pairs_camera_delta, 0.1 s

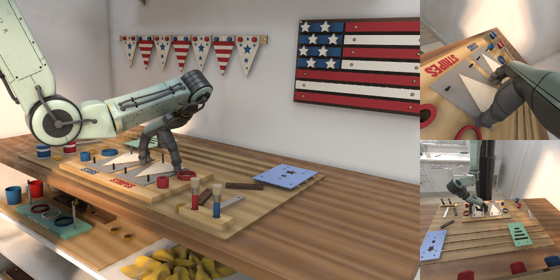R -140 66 1083, 3 94 35, -81 -18 56, 103, tips 19 -5 149, 31 118 150, 9 118 150, -13 48 78. Base. Camera 380, 2 -97 -24

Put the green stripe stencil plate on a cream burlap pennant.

position x=+0 y=+0 z=+0 grip=-3 thumb thumb_x=+0 thumb_y=+1 thumb_z=+0 index index_x=+0 index_y=-2 index_z=+0 middle middle_x=+0 middle_y=-2 middle_z=+0 ring ring_x=+0 ring_y=+0 ring_z=+1 | base forward=+0 left=+0 turn_left=+0.0
